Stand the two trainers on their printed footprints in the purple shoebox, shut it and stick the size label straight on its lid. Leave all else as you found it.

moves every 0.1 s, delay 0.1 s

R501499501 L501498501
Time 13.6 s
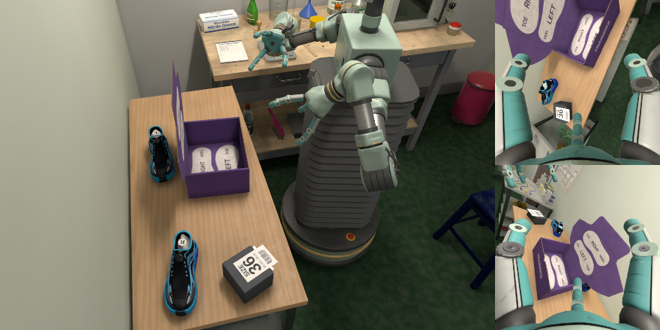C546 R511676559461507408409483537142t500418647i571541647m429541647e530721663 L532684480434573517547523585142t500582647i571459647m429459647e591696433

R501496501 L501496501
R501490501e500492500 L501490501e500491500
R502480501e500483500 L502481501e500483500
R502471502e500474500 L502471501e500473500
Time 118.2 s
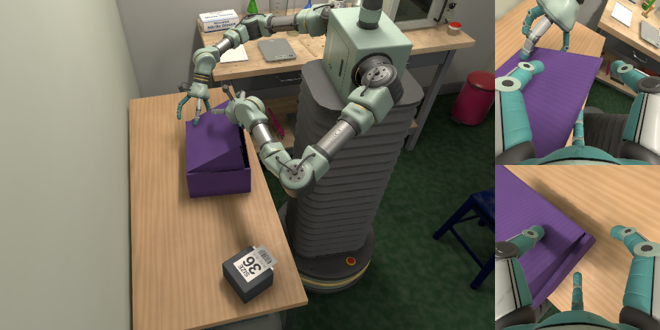C546 R442741548480580444473550582110t500437647i555532647m446532646e503682631 L480717532469558576543438565112t500563646i555468647m442470647e534695427

R504504500 L502514500m506495500
R504504500 L503514500m506495500
R504504500t500501500 L504513500
R504504500 L505514500m506495500
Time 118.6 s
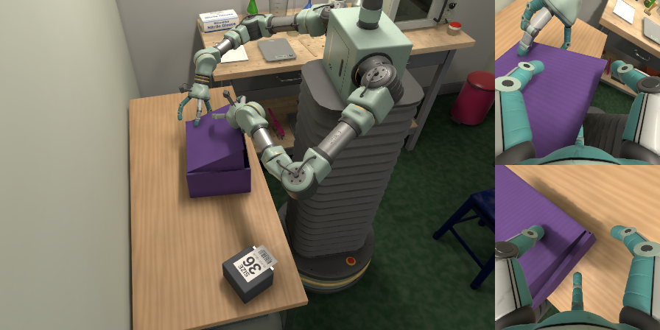C546 R442742549479580444473550582110t500436646i555532647m446532646e504683631 L481722532469557576544438565111t500563646i555468647m444469647e535698427

R504504500 L505513500
Rt500502500 L504510500
hold
Rt500503500 Lm504497500
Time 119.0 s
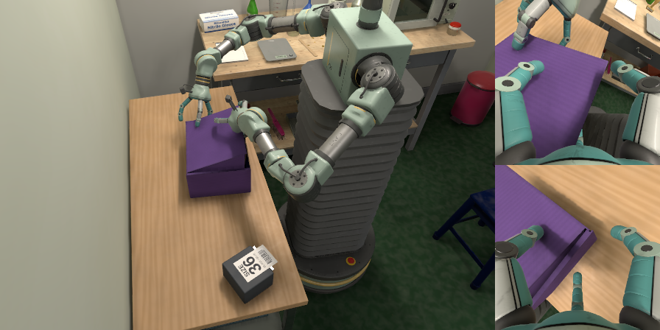C546 R443744549479580444473550582111t500436646i555532647m446532646e504684631 L483728532469557576544438565111t500563646i555468647m446467646e538701427

hold
Lm504498501
L500497499
R503501500t500503501 L504495499m503498501
R504502500 L510491498m503498500
R505502500 L519490495
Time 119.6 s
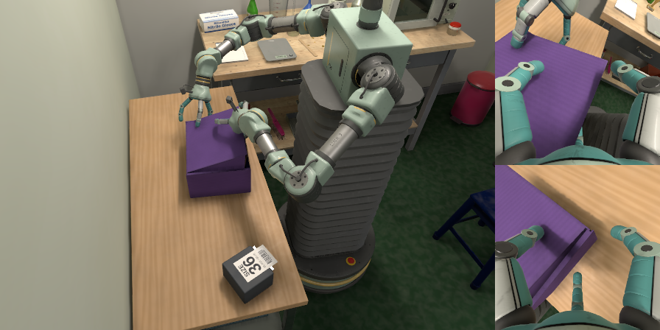C546 R443744549479580444473550582111t500436646i555532647m446532646e504684632 L484727532469557576544438565111t500563646i555468647m446467647e538701427

R505502500501500500500t500504501 L526491490
R505502500 L529500484m504499500
Rt500505501 L528510480m500501500
R504502499 L521519483m498503500
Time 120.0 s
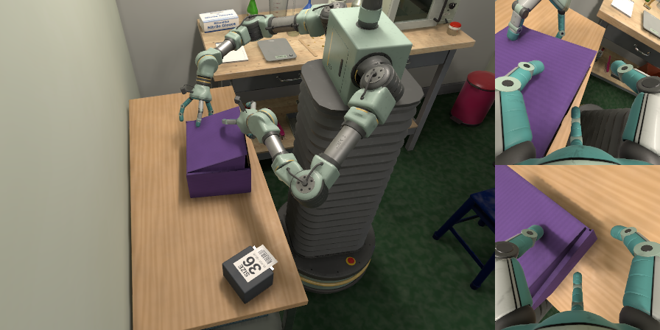C546 R444744549479580444474551582111t500436647i555532647m446532646e505684632 L493727527468557576544438565110t500563646i555468647m448466647e545702421

Rt500505500 L515522490m497502500
R503498501t500505500 L509522497m498501500
R502490504 L506522499
R502482508 L505520500i498499500
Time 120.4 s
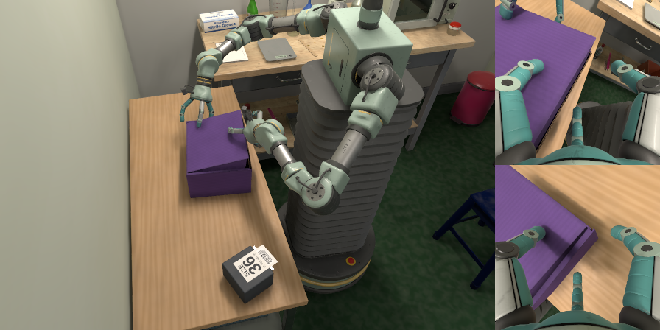C546 R444744549480580444474550582109t500439647i555532647m446532646e505684632 L496734525469557576544438565111t500563646i556470647m446468647e549704419

R502477510t500499500 L504519500i497498500
R503475513t500497500 L504516501
R504474515 L503515500i496498500
R504472519t500498500 L502511500
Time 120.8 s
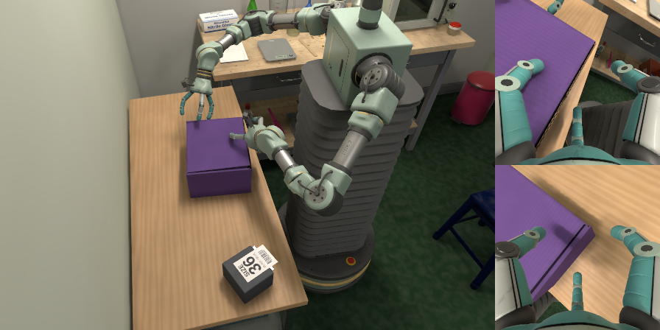C546 R445736553479581445473550582109t500438647i555532647m446532646e506679637 L497742525469557576545438565111t500563646i557469646m446468647e553708420

R505471523 L501509500i496498500
R506468527 L501505500i496498500
R507467530 L502503500
R506475523 Li495497501
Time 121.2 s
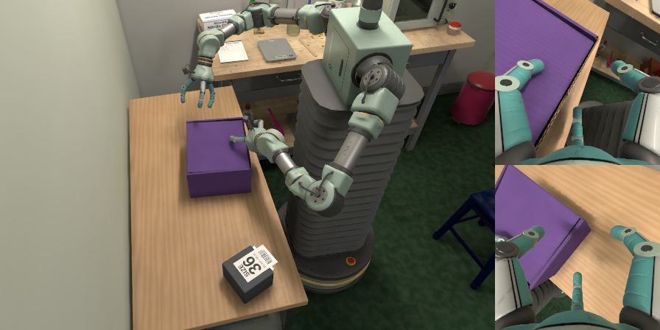C546 R446727561479581445473550582110t500438647i555532647m446532646e508675642 L497744525468557576545438565111t500563646i556470646m446468647e553709420

R504486513 Li494496501
hold
Li493496501
Li492496501
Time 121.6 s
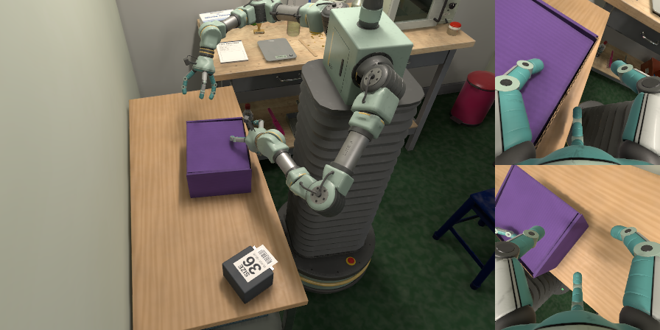C546 R447722566479581445473550582110t500438647i555532647m446532646e511671647 L497744525468557576545439565111t500563646i557470646m446468647e554709420

Lt500497500i492497501m501501500
L502493501t500489500i488503500m508505499
L502482501t500488500i488504500m509506499
L501463501i488504500m510506500
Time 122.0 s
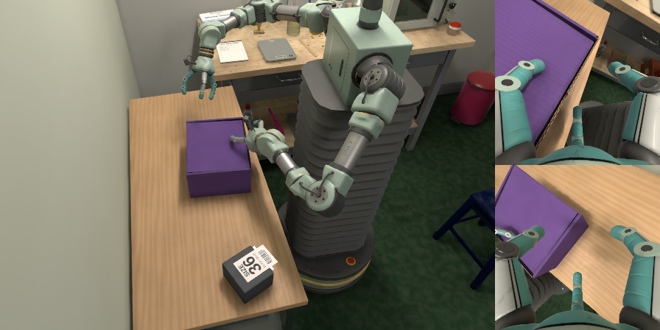C546 R447722566479581445473550582110t500438647i555532647m446532646e511671647 L497743525468557576545439565100t500557646i552471646m450471647e553709420

L501448499t500495500i489506500m511506500
L503451486501496499500t500497500i489506500m511506500
L506467469502491497500t500496500i490506500m510506500e514479475
L509488451504484495500t500492500i496503500m504503500e538486466
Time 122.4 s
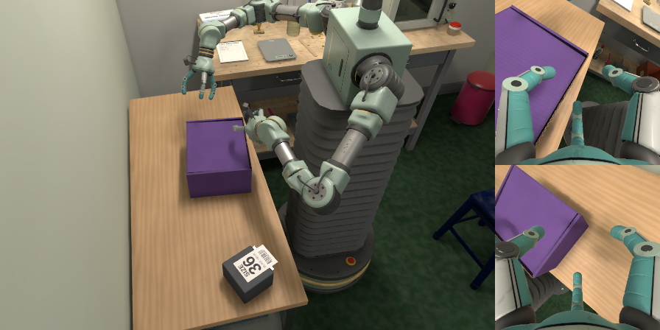C546 R447723566479581445473550582110t500438647i555532647m446532646e511671647 L497728523467557575542438566075t500549646i538478646m462478646e550703418

L511501440505480495500t500488500i496503500m504503500
L512509434506477495500t500498500
L513512433507477495500t500496499i491505498m509505498
L514513434509476495500t500499500i499500500m501500500
